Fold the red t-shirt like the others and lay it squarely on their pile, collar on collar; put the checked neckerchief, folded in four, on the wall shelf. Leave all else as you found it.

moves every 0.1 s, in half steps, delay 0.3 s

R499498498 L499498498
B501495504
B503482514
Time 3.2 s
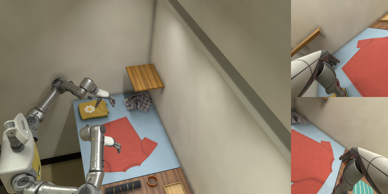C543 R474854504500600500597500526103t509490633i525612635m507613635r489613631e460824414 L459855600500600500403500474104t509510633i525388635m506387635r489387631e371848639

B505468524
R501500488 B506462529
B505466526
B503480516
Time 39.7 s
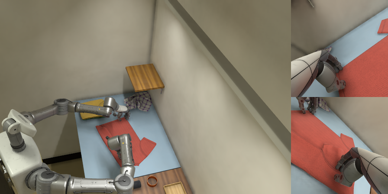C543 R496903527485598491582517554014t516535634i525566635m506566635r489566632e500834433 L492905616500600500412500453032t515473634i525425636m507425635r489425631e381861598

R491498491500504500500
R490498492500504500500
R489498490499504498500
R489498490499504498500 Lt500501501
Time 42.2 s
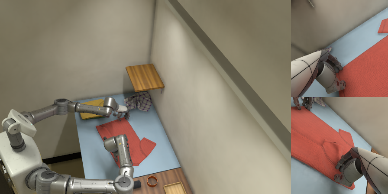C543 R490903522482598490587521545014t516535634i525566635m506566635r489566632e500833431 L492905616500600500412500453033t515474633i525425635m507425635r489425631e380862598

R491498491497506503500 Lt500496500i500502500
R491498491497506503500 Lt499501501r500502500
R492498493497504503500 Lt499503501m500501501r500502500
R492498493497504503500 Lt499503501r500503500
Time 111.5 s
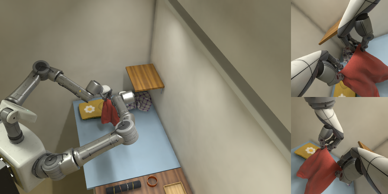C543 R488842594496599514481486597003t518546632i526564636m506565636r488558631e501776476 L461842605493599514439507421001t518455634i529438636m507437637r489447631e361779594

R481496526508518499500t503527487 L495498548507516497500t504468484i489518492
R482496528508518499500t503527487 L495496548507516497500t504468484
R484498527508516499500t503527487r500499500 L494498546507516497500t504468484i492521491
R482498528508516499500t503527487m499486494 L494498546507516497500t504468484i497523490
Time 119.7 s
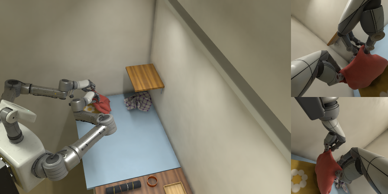C543 R439864622539584538525450583002t518547632i527565636m508565637r488557632e471811517 L429864648539584538417550475000t518455634i518437637m506441636r489448631e304826600

Rt503526487 Lt504469485
Rt503526487 Lt504469485
Rt503526487 Lt504469484
Rt503526487 Lt504469484
Rt503526487 Lt504469484
Rt503526487 Lt504469485
Rt503526487 Lt504469485
Rt503526487 Lt504469485
Rt503526487 Lt504469484
Rt503526487 Lt504469484
Rt503526487 Lt504469484
Rt503526487 Lt504469485
Rt503526487 Lt504469485
Rt503526487 Lt504469485
Rt503526487 Lt504469484
Rt503526487 Lt504469484
Rt503526487 Lt504469484
Rt503526487 Lt504469485
Rt503526487 Lt504469485
Rt503526487 Lt504469485
Rt503526487 Lt504469484
Rt503526487 Lt504469484
Rt503526487 Lt504469484
Rt503526487 Lt504469485
Rt503526487 Lt504469485
Rt503526487 Lt504469485
Rt503526487 Lt504469484
Rt503526487 Lt504469484
R496498495t503526487 L497498497t504469484
R490502493t503526487 L489502496499500503500t504469485
R485506491t503526487 L484506494t504469485
R483508490499500503500t503526487e490504507 L482506493t504469485
R480510489t503526487 L479510492t504469484
R477510488t503526487 L478512490500498500500t504469484e488502497
R475514487t503526487 L476516491499498503500t504469484e485502496
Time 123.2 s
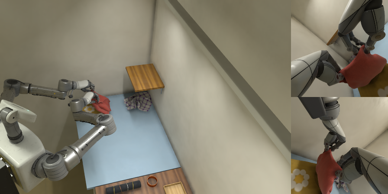C543 R436865621538584538526450583002t518547632i527565636m508565637r488557632e470812517 L427865648538584538416549475000t518455634i518437637m506441636r489448631e301826600

R475516487501500502500t503526487 L476514491t504469484e487508495
R477518488499500503500t503526487 L476516491t504469485e484508494
R477518488t503526487 L476518491t504469485e486512493
R475520489t503526487 L476520491499500503500t504469485e488516492
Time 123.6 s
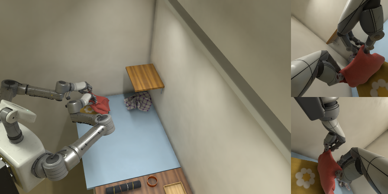C543 R432868619538584538526451583002t518547632i527565636m508565637r488557632e468813518 L423868646537585538416548475000t518455634i518437637m506441636r489448631e298826599

R477520488499500503500t503526487 L476522491t504469484e488514492
R477522488t503526487 L479522492t504469484
R479522487t503526487 L481522491498498501500t504469484
R482524488501500502500t503526487 L481524491499498503500t504469484
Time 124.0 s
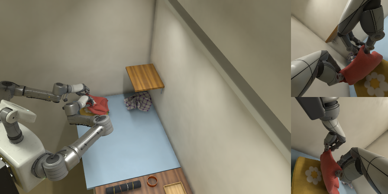C543 R426873618537585537527452583002t518547632i527565636m508565637r488557632e465817520 L417873644536585537415547475000t518455634i518437637m506441636r489448631e293829597

R483524490t503526487 L482524493t504469485
R483526492499498503500t503526487 L482526495t504469485
R483526492t503526487e488516503 L484526494498500501500t504469484
R485526491t503526487e486514504 L486526493t504469484
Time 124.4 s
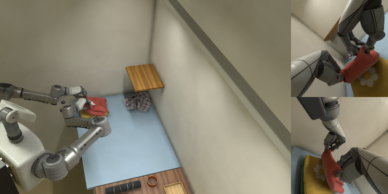C543 R422878616536586537528452583002t518547632i527565636m508565637r488557632e463820520 L413877643535586537415546475000t518455634i518437637m506441636r489448631e290831595

R487524490501500502500t503526487 L489524494499498503500t504469484
R488522492t503526487 L489522494t504469484
R490520493499500503500t503526487 L491520495t504469484
R492520493t503526487 L492520497t504469484
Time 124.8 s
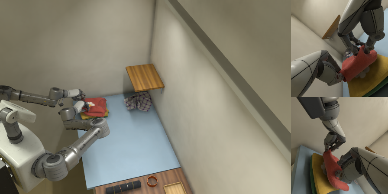C543 R419884615535586537528453584002t518547632i527565636m508565637r488557632e460824521 L409883642535586536414545475000t518455634i518437637m506441636r489448631e288834593

R493518494t503526487 L494518496t504469484
R496512495t503526487 L497510497t504469484
Rt503526487 L497504499t504469484
Rt503526487 L500500500t504469484
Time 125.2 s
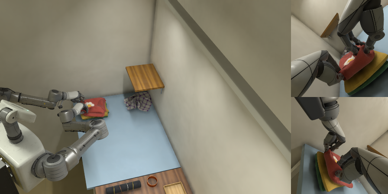C543 R416889614533587536529454584002t518547632i527565636m508565637r488557632e458829521 L407889641534587536414544474000t518455634i518437637m506441636r489448631e286838591

Rt503526487 Lt504469484
Rt503526487 Lt504469484
Rt503526487 Lt504469484
Rt503526487 Lt504469484
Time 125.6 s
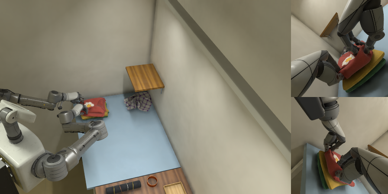C543 R416890614533587536529454584002t518547632i527565636m508565637r488557632e458829521 L406890641534587536414544474000t518455634i518437637m506441636r489448631e286839591

Rt503526487 Lt504469485
Rt502520491i495482493m498488494r501500500 Lt503476489i504521492m500509495r500498500
Rt500506498i497490497m498492497r500503500 Lt500491497i505511496m500503498r500494500
Rt499495502i498496499m499496498r500505500 Lt499503500i504503498m500498499r500492500
Rt499493502m500497499 Lt499505500i500501498m500498499r500492500
Rt499494502m500497499 L501496497501500502500t499505500m501498499
Rt499495501m500498499r500502500
R500498496t499494500i500500499m500501499r500504500 Lt499504500i501497500m500497500r500496500
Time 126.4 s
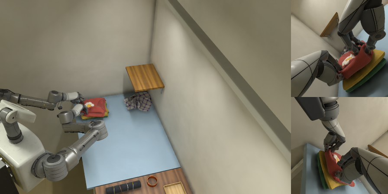C543 R416890614533587536529454584004t518544633i525565636m506564636r489559632e458829521 L406890641534587536414544474002t517457634i525438636m506440636r489443631e286839591

Rm500502499 L498498496t499504500i501496500
Rm500503500 Li500497500
Rt500501500i500502500 Lt500501500i500498500m500498500r500498500
R498496496t500499500i500504500m500504501r500503500 Lt500501500i500497500m500497500r500497500
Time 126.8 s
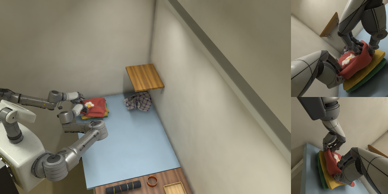C543 R416890614533587536529454584011t516535635i525563635m507563635r488564632e458829521 L406890641533587537414543474011t516464634i525437635m507436635r489436631e286838591

Rt500501500m500503501r500502500 L498496496
R498496496t499497499i500505500m500505500r500505500 Lt499504500i500495500m500495500r500495500
R498496495t500499500i500501500m500501500r500501500 L498496496t500501500i500498500m500498500r500498500
R498494495t499496500i500503500m500504500r500504500 L498496496t499504500i500496500m500496500r500496500
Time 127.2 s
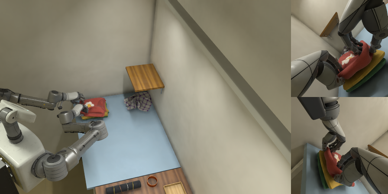C543 R416890614533587536529454584015t516534635i525566635m507565635r488566632e458829521 L406890641533587537414543474016t516466634i525434635m506434635r489433631e286838591

R498494495t500498500i500501500m500502500r500501500 L497494497t500501500i500499500m500499500r500499500
R498494495501500502500t499495500i500505500m500505500r500505500 L497494497t499505500i500496500m500495500r500495500
R497494493499500503500t500499500i500501500m500501500r500501500 L496494495498500501500t500502500i500499500m500499500r500499500
R497494493498500505500t499497500i500504500m500504500r500504500e501492502 L495494494497500503500t499504500i500496500m500496500r500496500
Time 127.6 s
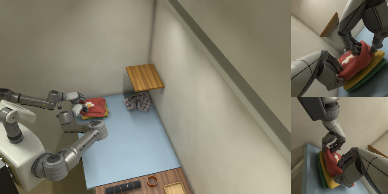C543 R415890613533587536529454584021t515532634i525569635m507569635r488570632e458829521 L406890641533587537414543474022t515468634i525430635m506430635r489429631e286838591

R492494493498500505500t500499500i500501500m500501500r500501500 L493492494499500507500t500501500i500499500m500499500r500499500
R489492490498500505500t499496500i500504500m500504500r500504500 L489490494499500507500t499503500i500496500m500496500r500496500
R488490488498500505500t500499500i500501500m500501500r500501500 L486490493499500507500t500501500i500499500m500499500r500499500
R488488488499500507500t500497500i500503500m500503500r500503500 L488488492498500505500t500503500i500497500m500498500r500498500
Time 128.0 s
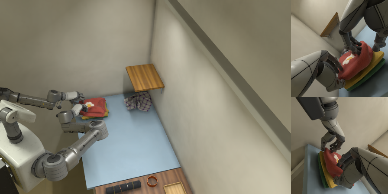C543 R414889612531588536530455584029t515528634i525574635m507573635r488574632e459828521 L405889640531588535413542473030t515473634i525426635m506426635r489425631e285834592

R490488487499500507500t500499500i500501500m500501500r500501499 L489486494498500505500i500499500
R494488487499500507500t500498500i500502500m500502500r500502499 L490488493497500508500i500498500m500498500r500498500
R500486489499500507500 L495484494497500508500
R503480488497500508500 L499480494497500508500
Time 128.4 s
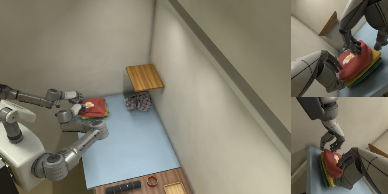C543 R411887610527590534532458585034t514526634i525576635m507576635r488577632e460828520 L402887640527590535411537473035t514475634i525423635m506424635r489423631e284828593

R506476484495500509500t500499500m500501500 L500476491498500510500t500501500
R506470480496500511500t500499500e525480491 L501470488497500512500
R510464478496500511500 L502464486497500512500
R511458475496500511500 L503456483496500511500
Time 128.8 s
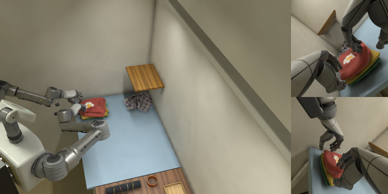C543 R411884608522592533534462586037t514524634i525578635m507577635r488578631e463826519 L401884639522592533409532472038t514476634i525422635m506422635r489421631e285820595

R515454474496500511500t500499500i500501500r500501500 L504452480496500511500m500499500
R516452473498500510500e521490488 L505450478497500512500e519438509
R518452472498500510500e533472481 L506450480496500511500e520442504
R513468479497500508500 L504466485e512464503
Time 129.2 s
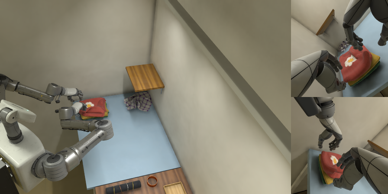C543 R413877603514594530537467587038t514524634i525578635m507578635r488578631e470821516 L401877636515594530407524471038t514477634i525422635m506422635r489421631e287808597

R505486491 L501486493499500503500
R499496498
hold
hold
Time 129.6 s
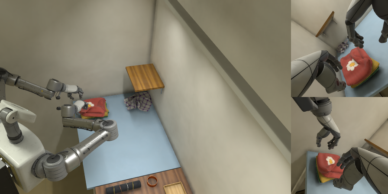C543 R416869599508596528539471587039t514523634i525579635m507578635r488579631e475817513 L401869633509596528406518471039t514477634i525422635m506421635r489421631e289800598

hold
R502498495 L502498495
R504498494 L504496494
L504496494
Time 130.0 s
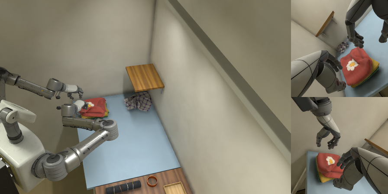C543 R416869599508596528539471587039t514523634i525579635m507578635r488579631e475817513 L401869633509596528406517471039t514477634i525422635m506421635r489421631e289800598

hold
hold
hold
R504502509496496500500t500499500i500501500m500502500r500501500
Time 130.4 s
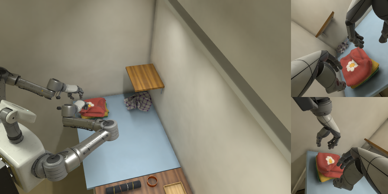C543 R416869599508596528539471587039t514523634i525579635m507578635r488579631e476817512 L402869632509596528406517471039t514477634i525422635m506421635r489421631e290800598

R507504521490492502500t500498500
R510504528486488504500i500502500m500503500r500502500
R512506532486488502500m500501500
R513510534484486503500t500497500i500503500m500502500r500503500
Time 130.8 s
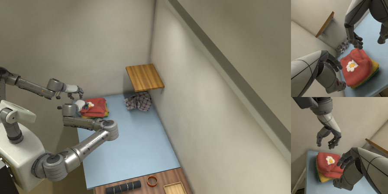C543 R417870600508596526537473589040t514523634i525579635m507579635r488580631e476817513 L402869632509596528406517471039t514477634i525422635m506421635r489421631e290800598

R510512533482484504500t500498500i500501500r500501500e486480513
R511514530480484505500t499496500i500503500m500503500r500503500
R510516528480484505500t500499500i500501500m500501500r500501500
R508518523480482505500t499496500i500504500m500504500r500504500
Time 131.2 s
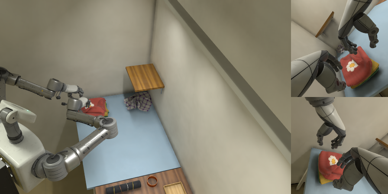C543 R419872608504599514529486595045t514520634i525582635m507581635r488582631e474814514 L402869632509596528406517471039t514477634i525422635m506421635r489421631e290800598

R505518515480482505500t500499500i500501500m500501500r500501500
R503520507486488502500t500497500i500503500m500503500r500503500
R503522501494494501500
R501526497
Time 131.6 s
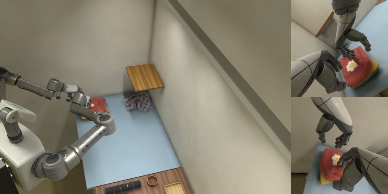C543 R420877613500600496515504599052t513517634i525585635m507585635r488585631e469810518 L402869632509596528406517471039t514477634i525422635m506421635r489421631e290799598

R501528497 L500498496
R501530497
R500528496e493514503
R500524496e493514503
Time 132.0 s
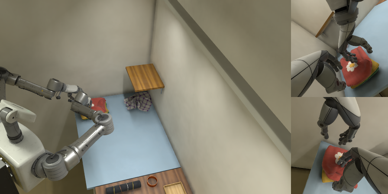C543 R420882614500600493512507599055t513515634i525586635m507587635r488587631e468812519 L402869632509596528406517471039t514477634i525422635m506421635r489421631e290799598

R500518496
R499510494
R500504491
R499502487
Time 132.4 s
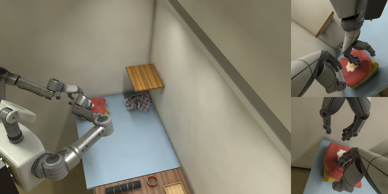C543 R421889614500600493512507599055t513515634i525586635m507587635r488587631e467816519 L402869632509596528406517471039t514477634i525422635m506421635r489421631e289800598

R498500486
R500500485m499500500
R500500485i499500500
R499500483
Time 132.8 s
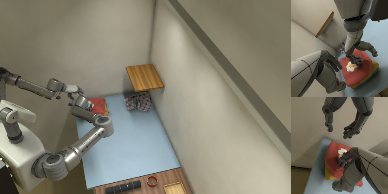C543 R420890612500600493512507599055t513515634i525586635m507587635r488587631e468817518 L402869632509596528406517471039t514477634i525422635m506421635r489421631e289800598

R499498483
R500500485
R498500486i501500500
R499500487m501500500
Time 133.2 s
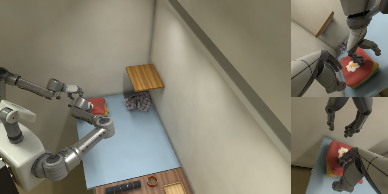C543 R420890609500600493512506599055t513515634i524587635m506587635r488587631e470817517 L402869632509596528406517471039t514477634i525422635m506421635r489421631e289800598

R500498489
hold
R500498496
Ri500499501
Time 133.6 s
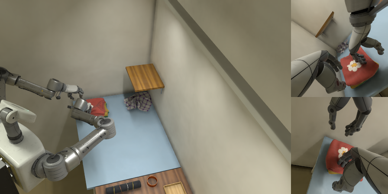C543 R420890607500600493512507599055t513515634i525587635m507587635r488587631e471818516 L402869632509596528406517471039t514477634i525422635m506421635r489421631e289800598

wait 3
R500490496
R501482497i499499499
R501476497
R501474497i500500499
R504474498
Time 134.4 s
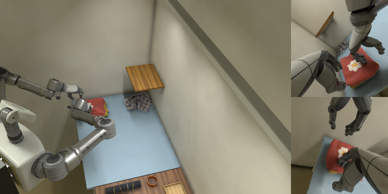C543 R420890607500600493512507599055t513515634i525587636m507587635r488587631e472817516 L402869632509596528406517471039t514477634i525422635m506421635r489421631e289800598

R506478499498500501500t500501500i500499500m500498500r500499500e499480503
R510486507496504502500t500505500i500498501m500499500r500495500
R516490517496510502500t500502500i500499500m500499500r500499500
R526492534494512501500t500502500i500499500m500499500r500498500
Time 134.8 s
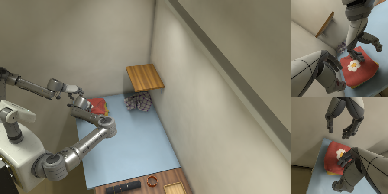C543 R420884607500600493512507599055t513515634i525586635m507587635r488587631e472813515 L402869632509596528406517471039t514477634i525422635m506421635r489421631e289800598

R536492552492514501500t500507499i500495499m500496499r500498500
R543492566492516501500t500501500i500499500m500499500r500499500
R547494571494516501500t500503500i500496500m500496500r500496500
R544494564496516500500t500502500i500499500m500499500
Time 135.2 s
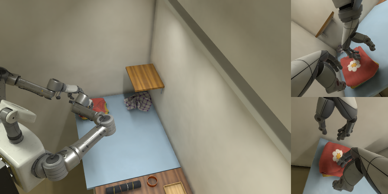C543 R424883611498599490517510598051t513518634i525585635m507585635r488584631e470812518 L402869632509596528406517471039t514477634i525422635m506421635r489421631e289800598

R535494548496514500500t501511498i500494499m500497499
R521498528498510501500t500501500i500499500m500498500
R512504512500506500500t500503500i500498500
R508512503t500508499i500495500m500497500
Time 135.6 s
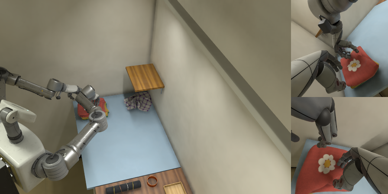C543 R433882626495598483528517594043t514521634i525581635m507582635r488581631e456813525 L402869632509596528406517471039t514477634i525422635m506421635r489421631e289800598

R506518499501502497500t500498500i500500501m500499500
R502524499
R501526497i500503500
R501524497
